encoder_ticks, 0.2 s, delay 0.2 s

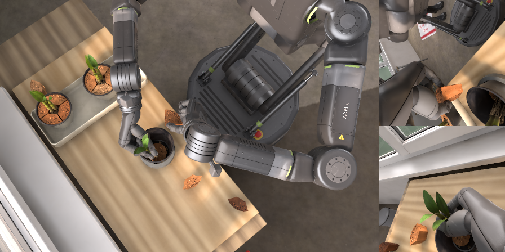R joints 60 15 -64 81 59 -47 84, 546 124 134, -20 84 -51, 93 0 -36, 0, tips 15 39 125, 17 50 125, 6 44 68, -10 41 61, -21 40 55. L joints 68 45 -65 101 109 -79 -139, 437 96 160, 40 -61 -68, 91 19 36, 16, tips 15 -25 124, 15 -66 125, 7 -45 63, -11 -43 56, -22 -42 51. Torso joints 288. Base. Camera 617 386 1239, -18 -23 -96, -78 62 0
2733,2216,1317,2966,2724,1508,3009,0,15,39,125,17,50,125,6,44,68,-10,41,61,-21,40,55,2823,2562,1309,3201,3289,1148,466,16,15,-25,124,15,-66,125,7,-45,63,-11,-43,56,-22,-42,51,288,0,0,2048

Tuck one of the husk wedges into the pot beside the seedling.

2733,2216,1317,2967,2723,1508,3010,0,15,48,123,18,46,124,6,44,69,-10,41,61,-21,40,54,2828,2522,1304,3112,3271,1127,411,0,16,-35,122,16,-56,123,7,-45,62,-11,-43,55,-21,-41,51,288,0,0,2048
